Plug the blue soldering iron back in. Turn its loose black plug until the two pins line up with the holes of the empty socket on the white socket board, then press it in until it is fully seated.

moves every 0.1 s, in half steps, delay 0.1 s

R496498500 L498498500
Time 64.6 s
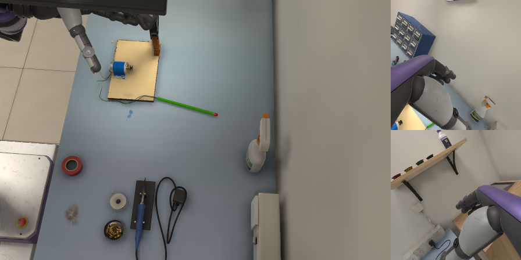C566 R427720228578536551557493418168t526482716i537682718m507683719r478684713l451681680e249762187 L453713410570540440435499424168t526518716i537318718m507317719r478316713l451319680e332782481

R496504500e528524515 L498504498e494516470
R498516500e540564543 L498516498e480546420
R498534500e548596563 L498534500e470570387
R500548500e547606569 L500548500e463578378
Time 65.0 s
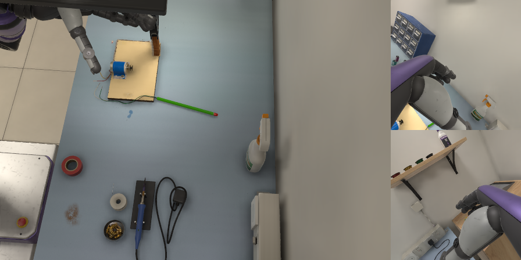C566 R426723228578537551557493418168t526481716i537682718m507683719r478684713l451681680e250768191 L453716409569540439434499425168t526519716i537318718m507317719r478316713l451319680e330786475

R498556500e541604571 L498558500e455576379
R498550498e538592560 L496552499e463566394
R496546499e536578546 L496544499e475556408
R498540500e539570537 L498540500e486548417
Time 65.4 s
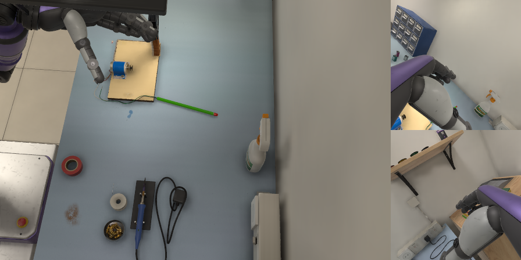C566 R427734228578536551557493418168t526481716i537682718m507683719r478684713l451681680e255789204 L453728410568540439434499425168t526519716i537318718m507317719r478316713l451319680e322802452

R498540500e541568535 L498540500e488544417
R498540500e541570539 L498540500e485540409
R498534500e545568539 L498532500e490532403
R498520498e550558532 L496518500e500520401
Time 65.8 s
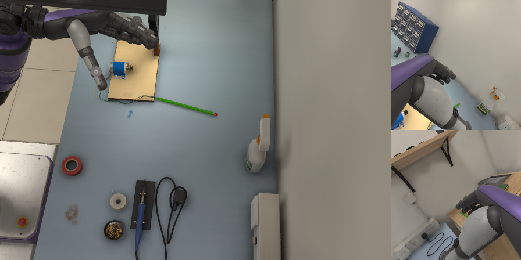C566 R426744228578536551557493418168t526481716i537682718m507683719r478684713l451681680e261807214 L453738410569540439434499425168t526519716i537318718m507317719r478316713l451319680e318814429

Re546536527 Le500502419
R496496500
hold
L498500500
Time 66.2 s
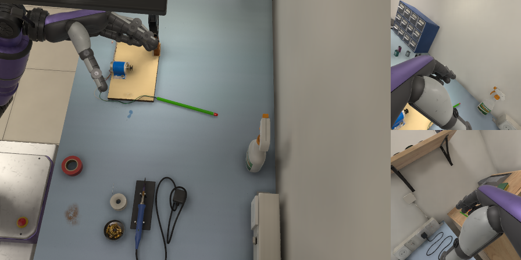C566 R426744228578536551557493418168t526481716i537682718m507683719r478684713l451681680e265812218 L453738410569540440435499424168t526519716i537318718m507317719r478316713l451319680e318815419

hold
hold
Li498500500m500517500r500506501
Li494500500m500560486r499540498l502522509
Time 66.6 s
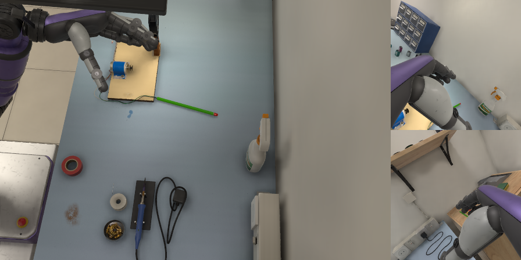C566 R426745228578536551557493418168t526481716i537682718m507683719r478684713l451681680e265812218 L453738410570540440435499424168t526519716i536318718m507321719r478317713l451319680e317814419

Li492500499m502594447r502599464l508574505
Li492500499m504580422r504600421l512607464
Lm503540437r504560416l509581420
Lr502515450l504532425
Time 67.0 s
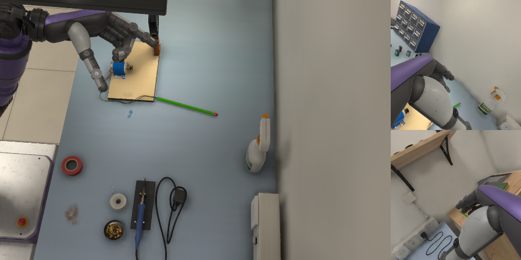C566 R426745228578536551557493418168t526481716i537682718m507683719r478684713l451681680e265812218 L453738410569540440435498424123t526519716i527318717m510420652r481426653l461420664e318814419

Lm500503488r501501485l500501463
Lm500500492r501500496l501500494
Lr501500496l501499497
Lr500500496
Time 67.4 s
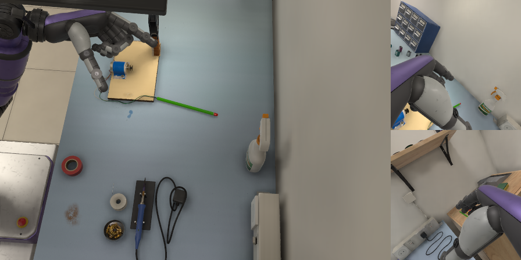C566 R426745228578536551557493418168t526481716i537682718m507683719r478684713l451681680e265812218 L453738410570540440435499424121t526519716i526318717m510424631r483431622l463433608e317814419

Lr500500496l501499498
L500498498500502500500t500496501i500511502r500499496l500500499
L508496483504510501500t500488501i500519502e529500539
L520496467510518503500t500489501i500517501e556498582
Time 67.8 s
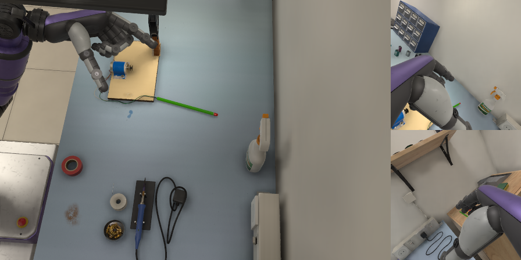C566 R426745228578536551557493418168t526481716i537682718m507683719r478684713l451681680e265812218 L453738409569540439434499425115t526516717i526326719m510424630r483430617l463432605e318814419

L531498456515524504500t500487500i500512500e581490619
L536498449517530504500t500488500i500512500e592480638
L536500447519534504500t500487500i500513500e594468643
L536502445519536504500t500487500i500513500e590456642
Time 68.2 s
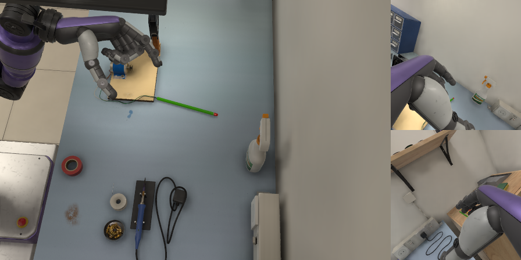C566 R426745228578536551557493418168t526481716i537682718m507683719r478684713l451681680e264812218 L460739398556549433422504438087t527498718i526346719m510424630r483430616l463432604e332813440

L534504447517534506500t500488500i500513500e585444635
L536504447515534504500t500488500i500513500e580434625
L534508447515534504500t500489500i500511500e571432600
L536512449517532504500t500489500i500505500e559440557
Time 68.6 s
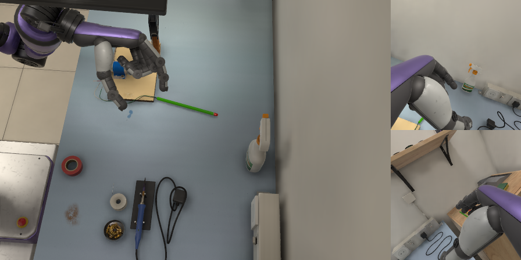C566 R426745228578536551557493418168t526481716i537682718m507683719r478684713l451681680e265812218 L467741386537560429409508459063t527483718i526363719m510424630r483430616l463432604e351801467

L534510447514532502500t500489500i500503500
L534512445514532502500t500501500i500501500
L534516445514530502500t500493500i501512499m501500498r500499497l501499498
L536518445514530502500t500498500i500501500m501500500r500500499l501500500
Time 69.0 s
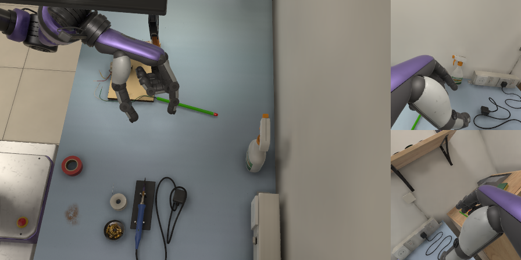C566 R426745228578536551556493418168t526481716i537682718m507683719r478684713l451681680e264812218 L473746374516570431402507484053t527475718i527367719m510424630r483430616l463432604e363788474

L534518445514530502500t500495500m500500501
L533520443516528502500l500500501
L531522444516526500500e550434494
L531524444514526500500e550430496
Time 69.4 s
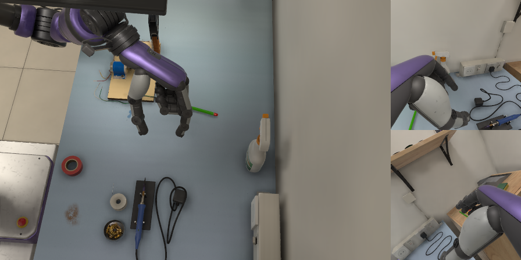C566 R426745228578536551556493418168t526481716i537682718m507683719r478684713l451681680e264812218 L480751362497579439400503509047t527470718i527368719m511424630r483430615l463432604e375776471

L530524452512524501500e542438481
L525522457510520499500e533448474
L513510472505510495500e518472486
hold
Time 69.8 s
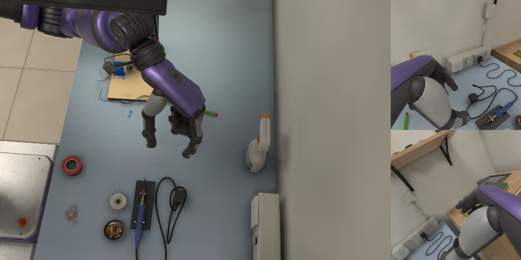C566 R426745228578536551556493418168t526481716i537682718m507683719r478684713l451681680e265812218 L485757353482585450404497529047t527469718i527367719m511424630r483430615l463432604e385760468

hold
hold
L503504477498496498500t500492500i500504500e505490491
L511512456t500491500i500505500e512476486
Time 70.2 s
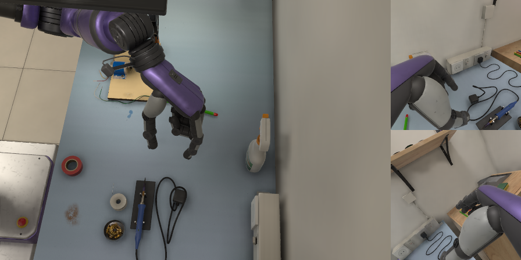C566 R426745228578536551557493418168t526481716i537682718m507683719r478684713l451681680e265812218 L486758351486585449404500527045t527468718i527368719m511424630r483430615l463432604e386759469

L519520439498496500500e514480464
L522528431498496498500i499504500e507496445
L517544429498494496500i499504500e501510439
L514556436498494496500i499500500
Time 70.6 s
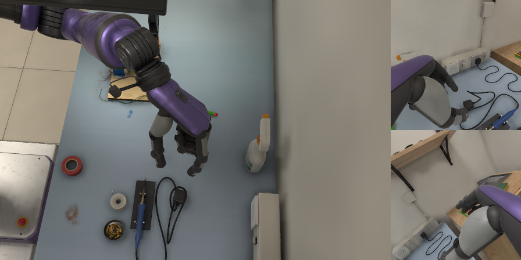C566 R426745228578536551557493418168t526481716i537682718m507683719r478684713l451681680e265812218 L490764337485584448403499526035t527460718i526373719m511424630r483430615l463432604e388756461

L510568454498494496500t500495499i501505499m500500499r499500499l500500499
L506574471498494496500t499500500i500503500m500499500r499500500l501500500
L500570486
L497558492m500500501l500500501
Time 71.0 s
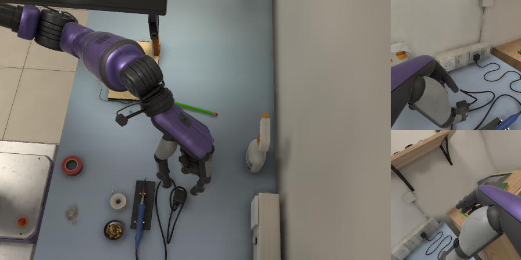C566 R426745228578536551557493418168t526481716i537682718m507683719r478684713l451681680e265812218 L492779330487584447403500524033t526459718i527375719m511424629r482430615l463432604e385763456

L498544498t500501500
L498532500
L498516500l501500500
hold
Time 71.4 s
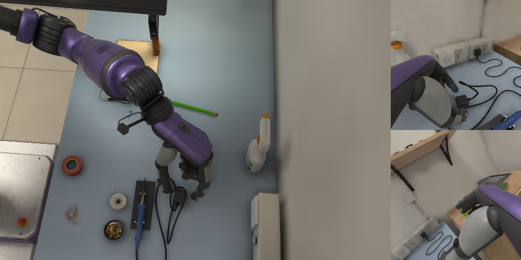C566 R426745228578536551557493418168t526481716i537682718m507683719r478684713l451681680e265812218 L492787330488584447403501523034t526460718i527375720m511424630r482430615l462432605e382766456

hold
hold
hold
hold
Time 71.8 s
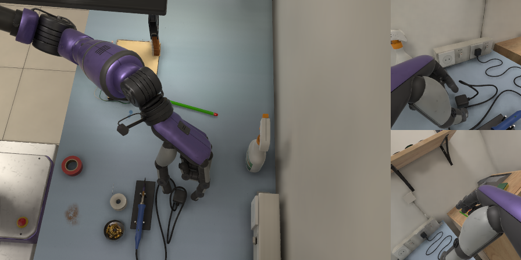C566 R426745228578536551557493418168t526481716i537682718m507683719r478684713l451681680e264812218 L492787330488584447403501523034t526460718i527375720m511424630r482430615l463432604e382767456

L496496500
hold
L496496500
hold
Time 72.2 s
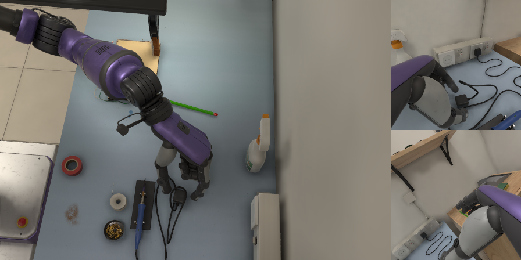C566 R426745228578536551557493418168t526481716i537682718m507683719r478684713l451681680e264812218 L492786330488584447403501523034t526460718i527375720m511424630r482430615l463432604e382767456

hold
hold
L497500492500504500500t500494500i500505500
L494502487500508502500
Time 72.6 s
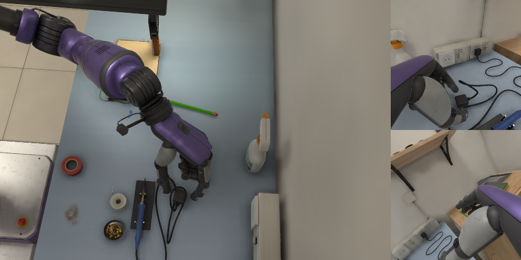C566 R426745228578536551557493418168t526481716i537682718m507683719r478684713l451681680e264812218 L492787329488584447403501524032t526459718i527376720m511424630r482430615l463432604e382767456

Lt500495500i500505500
L498498498t500496500i499506500
Lt500496500
Lt500496500i499506500
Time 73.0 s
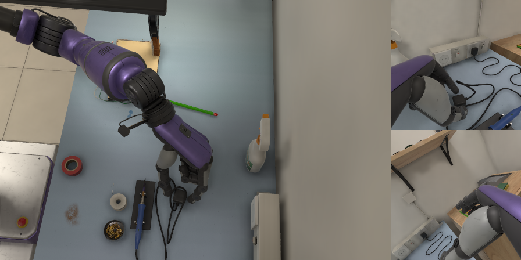C566 R426745228578536551557493418168t526481716i537682718m507683719r478684713l451681680e264812218 L492787328485584447404500527023t526453718i527382720m511424630r482430615l463432604e383766454

Lt500496500i500507499
Lt500497500i501507499
Lt500497500i501506500m499500500
Lt500501500i500501500
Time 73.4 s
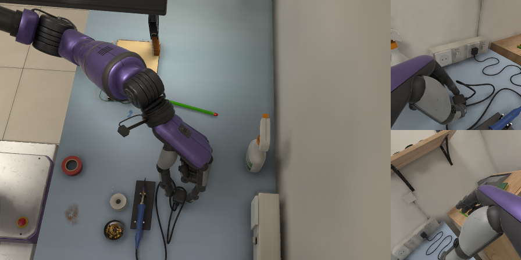C566 R426745228578536551557493418168t526481716i537682718m507683719r478684713l451681680e264812218 L492787328486584447404500526016t526449718i527389719m511424630r482430615l463432604e383766455

Lt501486496i502513496m500500497r500499498l501500498
Lt503471491i504528490m501501494r500500495l501499495
Lt504460486i506537486r500500495
Lm500500494r500500495l501499496
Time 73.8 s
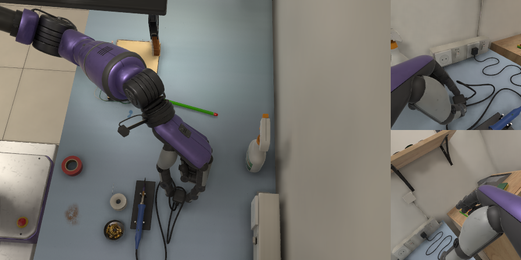C566 R426745228578536551557493418168t526481716i537682718m507683719r478684713l451681680e264812218 L492787328486584447404500526012t527446717i528391719m511425625r482430611l463431600e383766455

L498494500t504461487i506537486m500500494r500499495l501499496
L498484500m500500494r500499495l501499496
L498472500500502498500i504538485m500500495r500499495l501499496
L498464498503504496500m500500495r500499495l500499496
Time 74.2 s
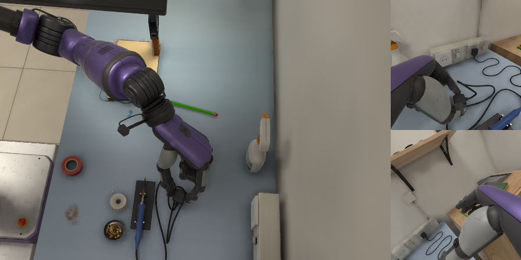C566 R426745228578536551557493418168t526481716i537682718m507683719r478684713l451681680e264812218 L492785328486584447404500526011t526445717i531391719m511425618r483429606l463429596e383766455

L500462498507506491500m500500495r500499495l500499496
L500462496510512487500t505462486m500499495r500499496l500499496
L500462496514516482500t506462486r499498497l500499497
L501464494515518478500m500498498l500499498e521460491
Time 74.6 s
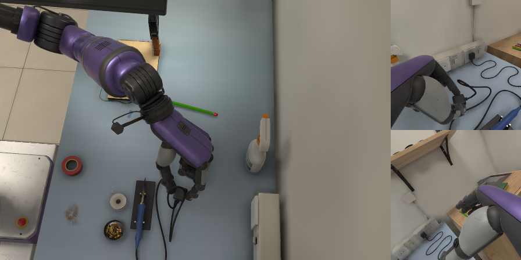C566 R426745228578536551557493418168t526481716i537682718m507683719r478684713l451681680e264812218 L492778328489588453406506533012t526446717i528391719m511424612r483428600l462428591e385761454

L503462492517518476500m500498498r499497498
L505466491517520474500
L507466491515520474500
L509470491515520476500
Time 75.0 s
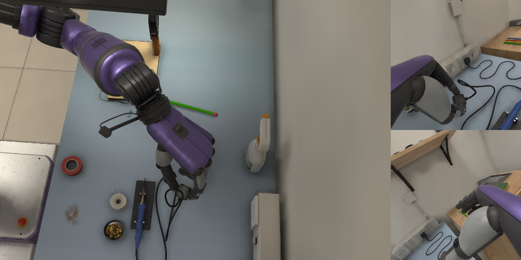C566 R426745228578536551557493418168t526481716i537682718m507683719r478684713l451681680e265812218 L494772327500594466414517548013t527446717i528391719m511422610r482426598l461427589e389754454

L513472488517520476500
L514476486517520474500
L514478486515520474500
L517482488515520474500
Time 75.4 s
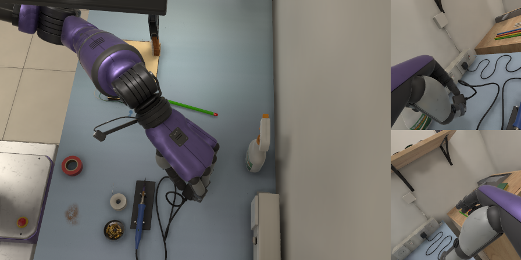C566 R426745228578536551557493418168t526481716i537682718m507683719r478684713l451681680e265812218 L499767325514597478426524563013t527446717i528391719m511422609r482426598l461427589e392746452

L519486488515520474500
L520490485515520474500
L520492485515520474500
L520496485515520474500
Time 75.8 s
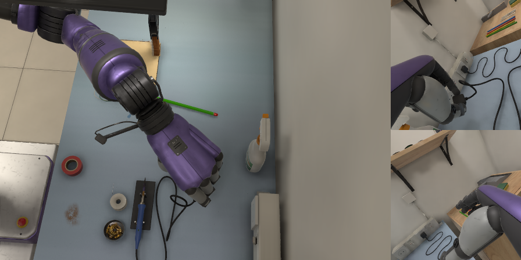C566 R426745228578536551557493418168t526481716i537682718m507683719r478684713l451681680e265812218 L505765323529595488442527577013t527446717i528391719m511422609r482426598l461427589e394741450

L520496485513520472500
L519500488513518472500
L519504490515518474500
L521506489515520474500
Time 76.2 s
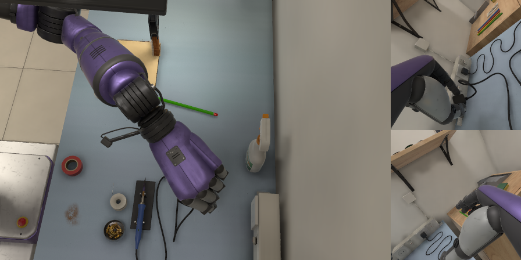C566 R426745228578536551557493418168t526481716i537682718m507683719r478684713l451681680e265812218 L511765320545589494460526588013t527446717i528391719m511422609r482426598l461427589e395738448

L521506487515522474500
L519508490515520474500
L519508490515520474500
L519512488515520474500e500494482
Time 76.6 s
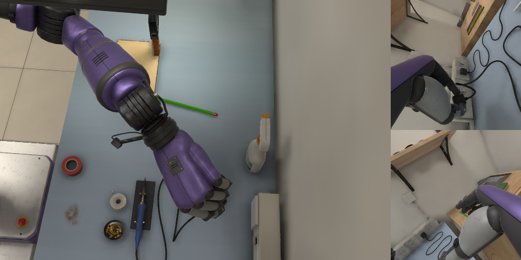C566 R426745228578536551557493418168t526481716i537682718m507683719r478684713l451681680e265812218 L518766318563578497481519596013t527446717i528391719m511422609r482426598l461427589e396735446

L519512488515522474500
L519514492515522474500
L517514492515520474500
L517518492515520476500
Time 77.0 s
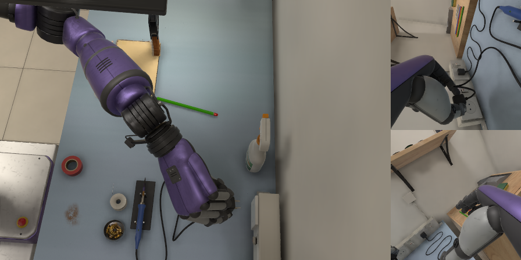C566 R426745228578536551557493418168t526481716i537682718m507683719r478684713l451681680e265812218 L523768315574567496497509600013t527446717i528391719m511422609r482426598l461427589e396734446

L515516492515520478500
L507508495508512485500
hold
L494498501
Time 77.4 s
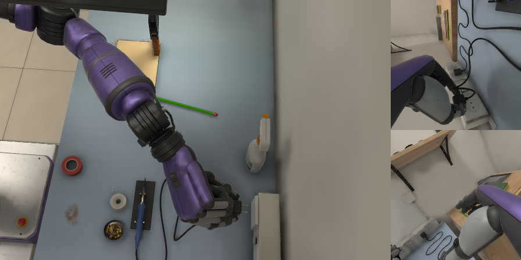C566 R426745228578536551557493418168t526481716i537682718m507683719r478684713l451681680e264812218 L527771314582556494508500600013t527446717i528391719m511422609r482426598l461427589e396734445

hold
hold
hold
L492498499
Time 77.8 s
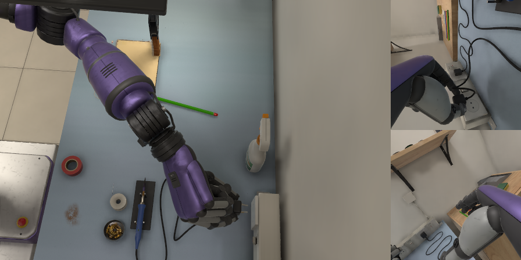C566 R426745228578536551557493418168t526481716i537682718m507683719r478684713l451681680e264812218 L527771314582556493508501600013t527446717i528391719m511422609r482426598l461427589e396734445

hold
hold
hold
L506512501500502500500
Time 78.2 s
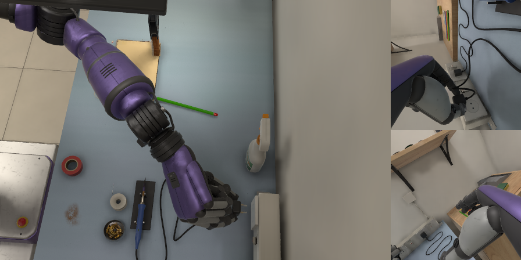C566 R426745228578536551557493418168t526481716i537682718m507683719r478684713l451681680e264812218 L527771314582557493508501600013t527446717i528391719m511422609r482426598l461427589e396735446

L514526502
L514538502
L506538503498500500500
L499532504
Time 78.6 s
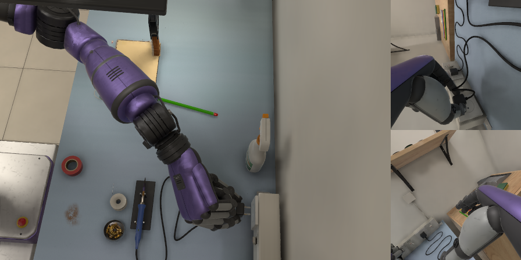C566 R426745228578536551557493418168t526481716i537682718m507683719r478684713l451681680e265812218 L530778314582557493508501600013t527446717i528391719m511422609r482426598l461427589e395736443

L494528503
L496522500
L500514500t506462487r500499499
L504504500
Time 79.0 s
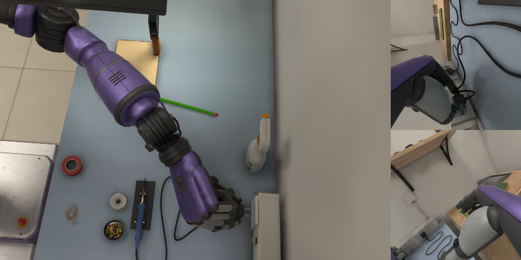C566 R426745228578536551557493418168t526481716i537682718m507683719r478684713l451681680e265812218 L531783314582557492508501600013t527446717i528391719m511422609r482425598l461427589e394739442

L504498500
L504496500
L504496501
L504496501
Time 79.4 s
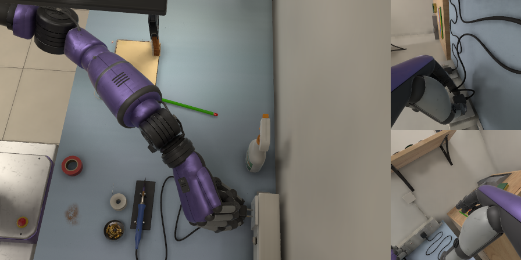C566 R426745228578536551557493418168t526481716i537682718m507683719r478684713l451681680e264812218 L533784314582557492509501600013t528446717i528391719m511422609r483425598l461427589e394738440

L504496501
L502498502
L500496502
hold
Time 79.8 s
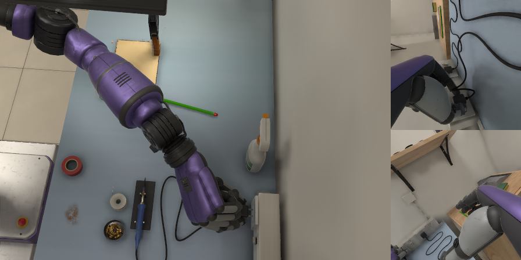C566 R426745228578536551557493418168t526481716i537682718m507683719r478684713l451681680e264812218 L534783314582557492508501600013t529446717i528391719m511422609r483425598l461427589e395737438

hold
L502498502e500490466
L508498501e499484462
L512496501e499482458
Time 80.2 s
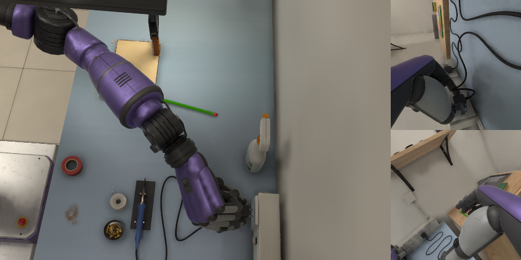C566 R426745228578536551557493418168t526481716i537682718m507683719r478684713l451681680e264812218 L535783314582557493508501600013t529446717i528391719m511422609r483425598l461427589e395736438

L512496501e497482456
L508494501e497486456
L512496502e494490452
L516496502498502498500t501462486e494492448
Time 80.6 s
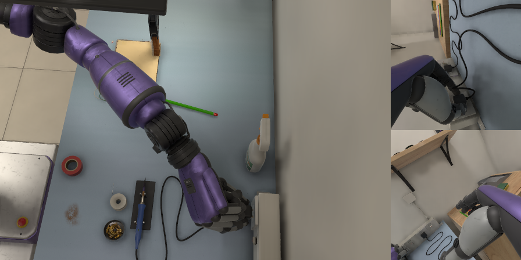C566 R426745228578536551557493418168t526481716i537682718m507683719r478684713l451681680e265812218 L536783313582557493508501600013t529446717i528391719m511422609r483425598l461427589e396732436

L518496502e493492444
L518494502e491494441
L519494504e490496439
L519494504
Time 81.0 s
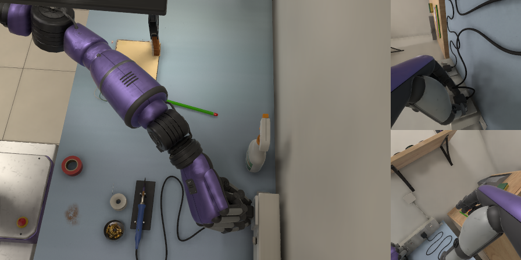C566 R426745228578536551557493418168t526481716i537682718m507683719r478684713l451681680e265812218 L538783313583555492512497599013t531446716i528392718m511422609r483425598l461427589e396728435

hold
hold
L513492504
L505494505e494506467
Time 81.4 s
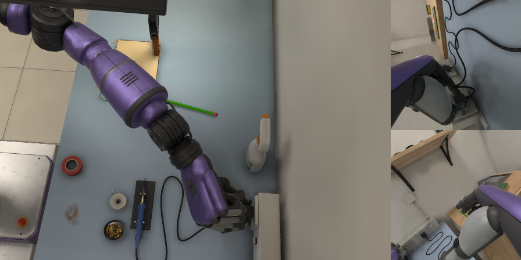C566 R426745228578536551557493418168t526481716i537682718m507683719r478684713l451681680e264812218 L538783313584554492513495599013t532446716i529392718m511422609r483425598l461427589e397727435

L499494504e497502474
L493494505e498504480
L490494503
L488494503
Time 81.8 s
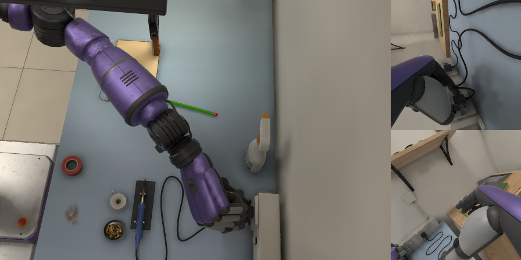C566 R426745228578536551557493418168t526481716i537682718m507683719r478684713l451681680e265812218 L538784313582557492509501600013t528446716i528391719m511422609r483425598l461427589e397724437

hold
hold
hold
Lt504462487
